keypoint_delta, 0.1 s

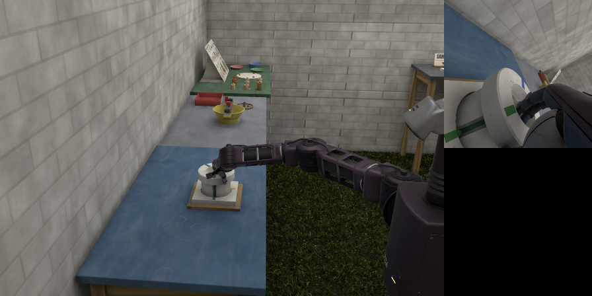R 3 700 1389, 16 93 33, -41 -24 88, 36, tips 12 19 104, 20 67 106, 5 67 106, -9 36 47, -18 35 42. Base. Camera 807, 0 39 92, 100 0 0

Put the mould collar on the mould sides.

R500500500510507479490494522t501484500i500506500m500507500r500498505l500498504 B500500500
